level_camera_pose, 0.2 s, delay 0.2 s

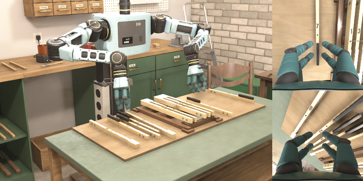R -66 526 1510, 10 95 -28, 14 27 95, 23, tips 19 -20 131, 19 20 131, -19 20 131, -19 -20 131. L 327 546 1820, 16 94 -30, -79 -6 -62, 22, tips 19 19 131, 19 -19 131, -19 -19 132, -19 19 131. Base. Camera 652, -1 29 96, 100 2 0
R483632627510595472514527595023t500500500i500500500m500500500r500500500 L582637705516594470421494438022t500500500i500500500m500500500r500500500 B500500500

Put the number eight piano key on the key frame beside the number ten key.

R473635617511593465568518571023 L582636705516594470421494438022t500500501
